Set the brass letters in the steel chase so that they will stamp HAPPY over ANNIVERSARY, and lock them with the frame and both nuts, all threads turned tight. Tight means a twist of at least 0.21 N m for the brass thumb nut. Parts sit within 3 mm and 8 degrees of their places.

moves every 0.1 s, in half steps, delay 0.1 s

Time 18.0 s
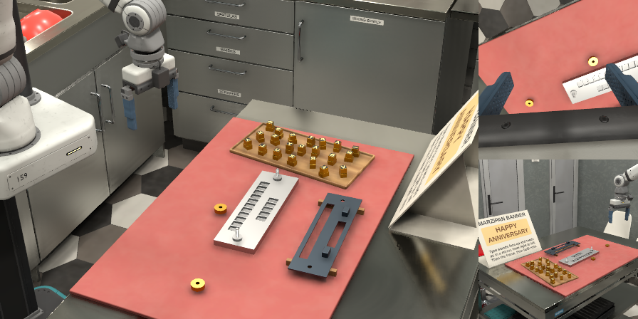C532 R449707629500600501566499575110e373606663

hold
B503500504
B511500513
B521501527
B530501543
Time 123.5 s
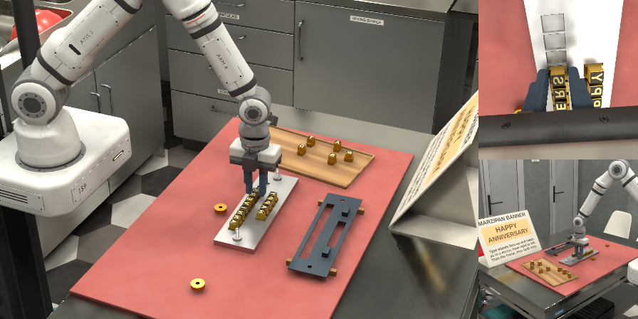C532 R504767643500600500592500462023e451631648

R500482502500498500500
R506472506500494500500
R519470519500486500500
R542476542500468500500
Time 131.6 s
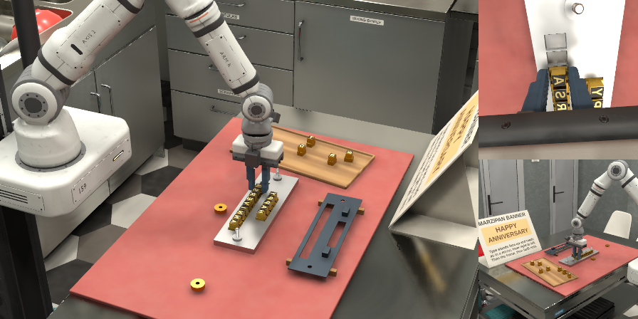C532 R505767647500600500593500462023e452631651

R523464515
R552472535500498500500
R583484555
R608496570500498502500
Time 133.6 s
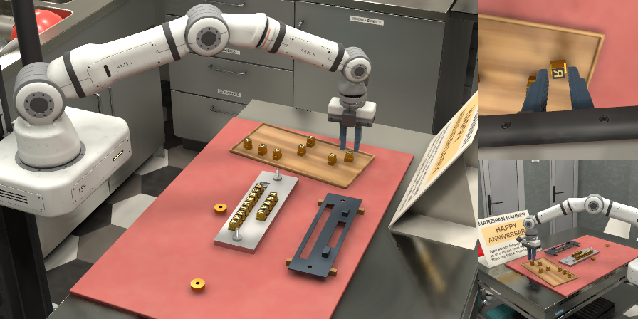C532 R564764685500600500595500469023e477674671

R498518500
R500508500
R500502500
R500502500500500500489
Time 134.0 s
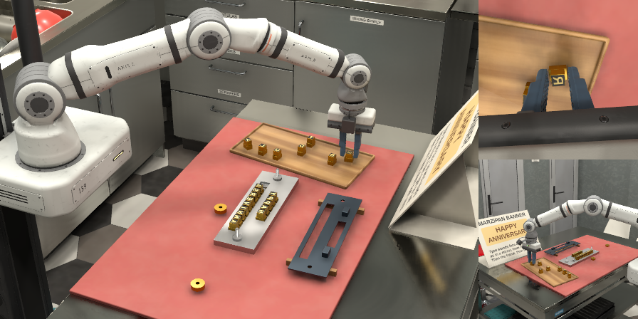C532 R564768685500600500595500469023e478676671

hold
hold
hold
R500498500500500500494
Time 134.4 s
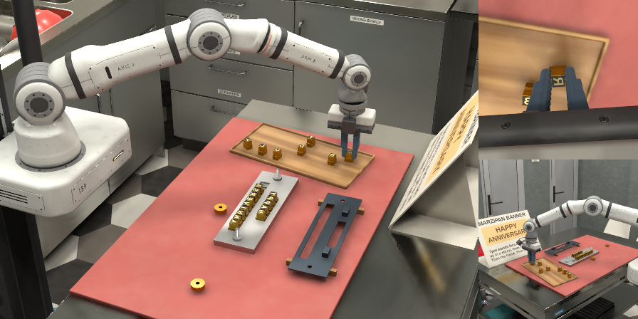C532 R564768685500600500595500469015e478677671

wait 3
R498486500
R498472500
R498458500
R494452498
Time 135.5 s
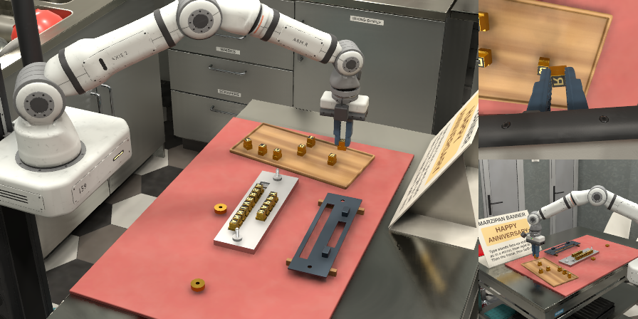C532 R554757679500600500595500468015e470657668

R378498429500506500500
R374498427500506502500
R374498427500504502500
R376500427500504502500
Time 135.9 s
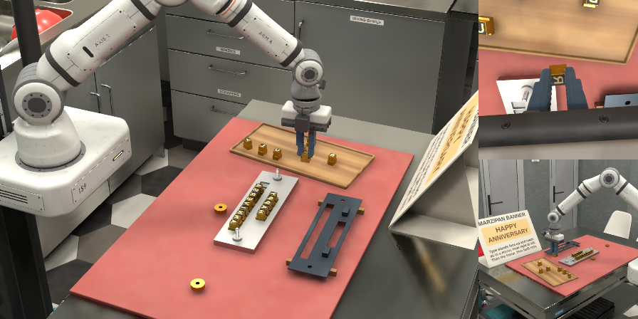C532 R531756666501600500594499465015e460641662

R386504433500504502500
R403510442500504502500
R438522462
R469530482
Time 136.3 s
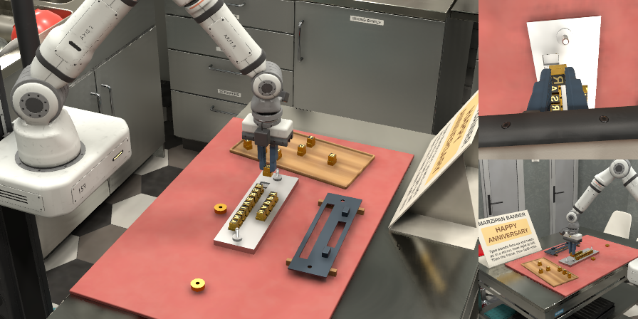C532 R509758653500600500593500462015e449629655

R490530495
R500524498
R500512498
R500504500
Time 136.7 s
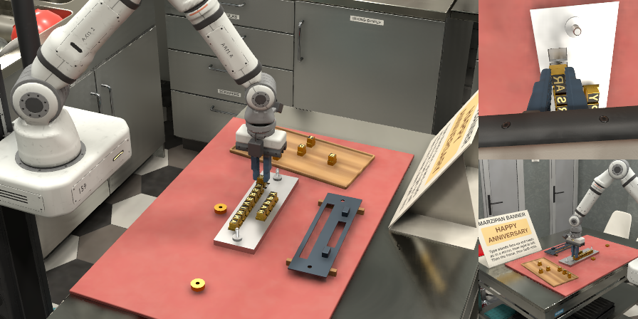C532 R507764652500600500593500462015e451630653

hold
hold
R500500500
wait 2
R502500502500502500500
R502502502
R502504502
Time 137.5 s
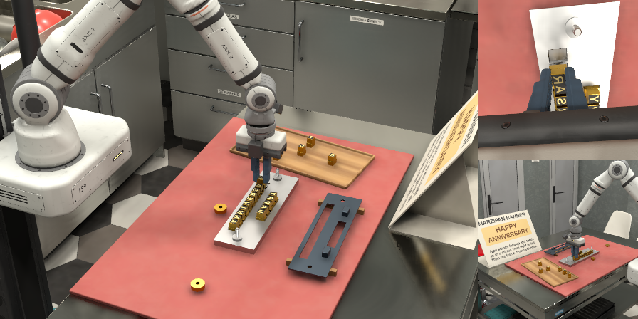C532 R507764652500600500592500462015e451630653

R500504502
R500504500
R500506500
R500508500
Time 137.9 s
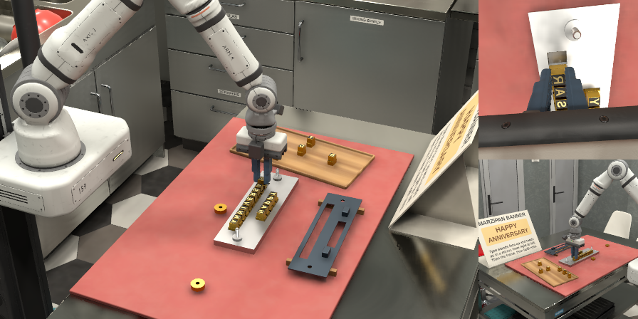C532 R507765652500600500592500461015e452631654

R500512500
hold
hold
R500504500
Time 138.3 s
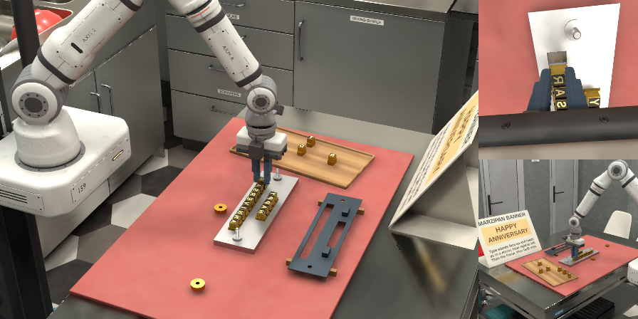C532 R507765652500600500592500461015e452631653

R500496500
R500494500
R498494500
hold
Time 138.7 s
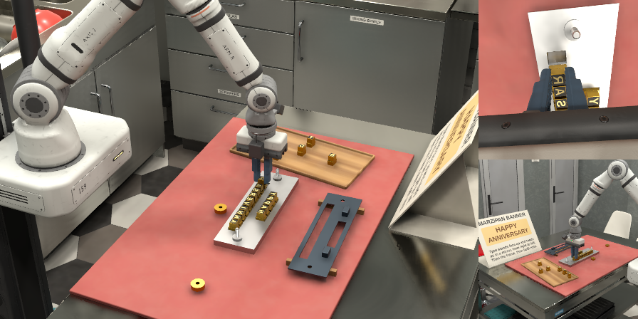C532 R507764652500600500592500461015e451631654

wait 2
R500500500
R502502502
R502506502
R500506500500498500500
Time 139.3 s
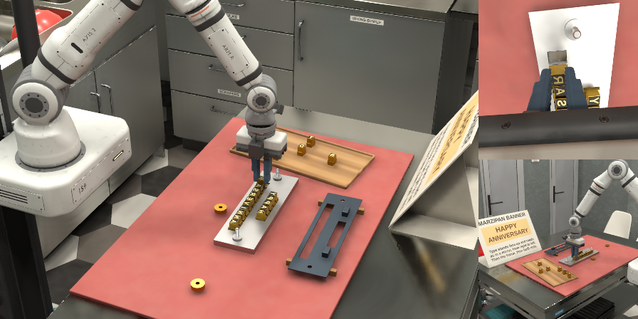C532 R507764652500600500592500461015e451631654

R500508500
R500512500
R500514500
hold
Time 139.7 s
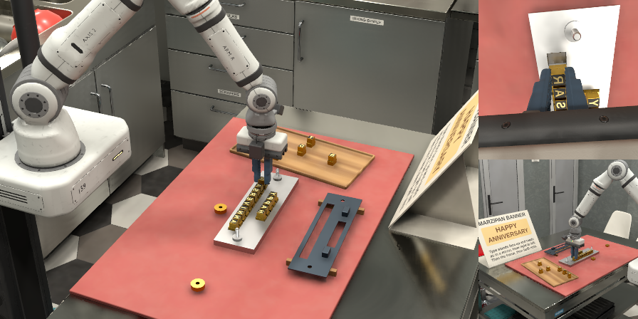C532 R508765652500600500593500462015e452631654

hold
R498504500
R498496500
R498494500
hold
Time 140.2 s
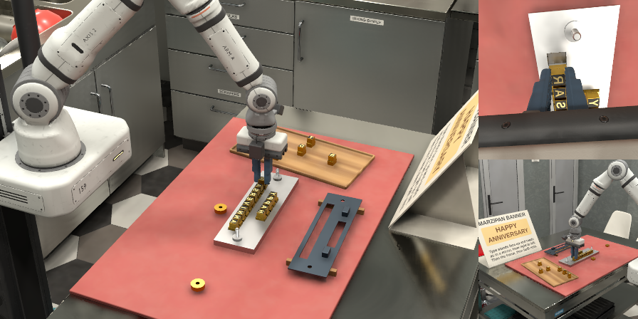C532 R508765652500600500593500462015e451631654

hold
hold
R500500500
R500502500500502500500
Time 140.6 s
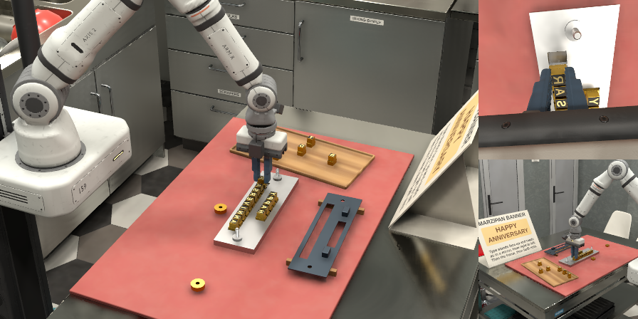C532 R507764652500600500593500462015e451631654

R500504500
R500506500
R500510500
R500512500
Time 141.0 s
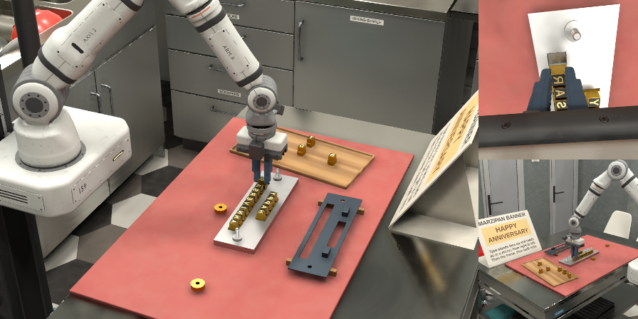C532 R508765652500600500592500461015e452631654

R500514500
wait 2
R498504500
R498496500
R498494500
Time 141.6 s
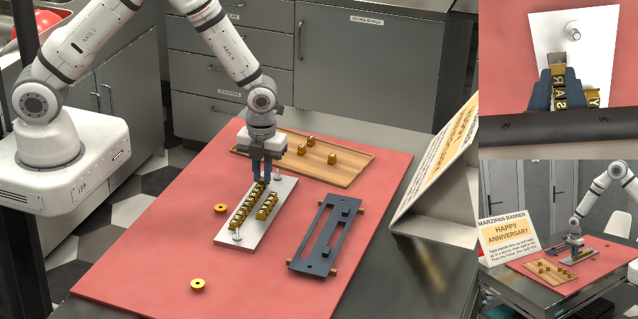C532 R508765652500600500592500461015e452631654

hold
hold
hold
R500500500
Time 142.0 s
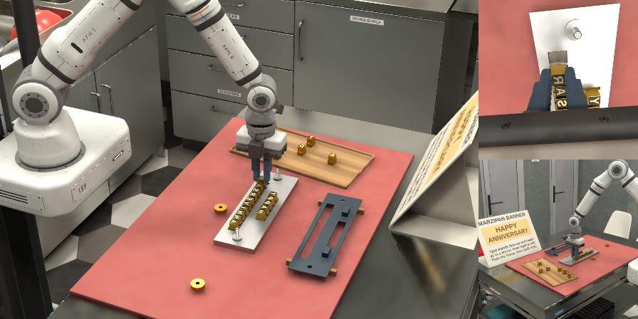C532 R507764652500600500592500461015e451631654

R500502500500498500500
R500504500
R500506500
R500508500
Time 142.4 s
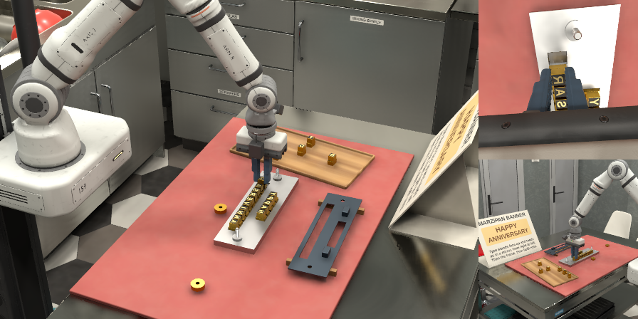C532 R507765652500600500593500462015e452631654

R500512500
R500514500
hold
hold
R500504500
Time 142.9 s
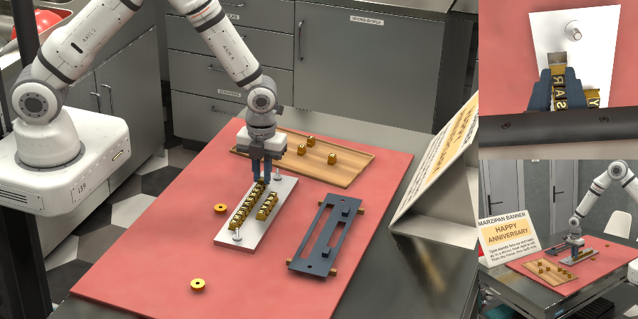C532 R507765652500600500593500462015e452631654

R500496500
R500494500
R498494500
hold
